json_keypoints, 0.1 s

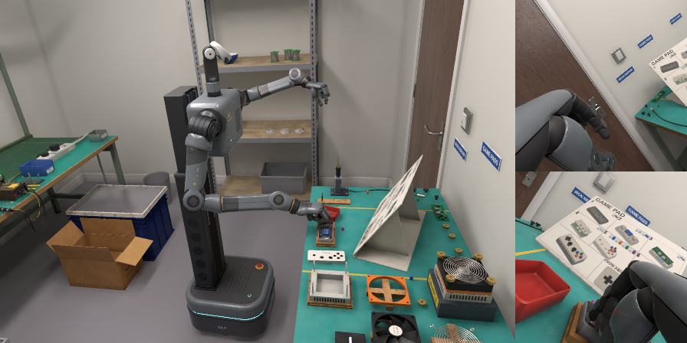R 554 -238 35, 51 7 -86, 86 1 51, 0, tips 23 44 80, 24 48 124, 6 44 75, -13 40 67. L 498 422 355, 37 -22 -90, -86 27 -42, 7, tips 16 -29 124, 25 -63 125, 6 -44 75, -13 -40 67. Base. Camera 646 -1534 910, -24 87 -44, 97 23 -8
{"right": {"points": [493.0, -245.8, 138.1, 545.7, -237.8, 30.1, 562.9, -237.6, 40.3], "thumb": [23.2, 44.3, 80.5], "index": [23.5, 47.7, 124.0], "middle": [5.6, 43.9, 75.2], "ring": [-13.1, 40.4, 67.3]}, "left": {"points": [453.5, 447.9, 463.8, 486.5, 425.6, 349.8, 510.0, 418.2, 361.2], "thumb": [16.2, -29.5, 123.9], "index": [24.9, -62.6, 125.1], "middle": [5.6, -43.7, 74.7], "ring": [-13.1, -40.4, 66.5]}, "base": [0.0, 0.0, 0.000]}

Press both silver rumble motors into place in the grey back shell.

{"right": {"points": [492.9, -246.7, 127.0, 545.5, -238.6, 19.0, 562.7, -238.5, 29.3], "thumb": [23.6, 44.3, 80.3], "index": [23.5, 46.4, 123.9], "middle": [5.6, 43.7, 75.3], "ring": [-13.0, 39.6, 67.8]}, "left": {"points": [453.8, 447.5, 463.7, 486.7, 425.3, 349.6, 510.5, 417.8, 361.3], "thumb": [16.3, -29.5, 123.9], "index": [24.6, -62.1, 124.9], "middle": [5.6, -43.9, 74.3], "ring": [-13.2, -40.5, 66.1]}, "base": [-0.1, 0.0, 0.000]}
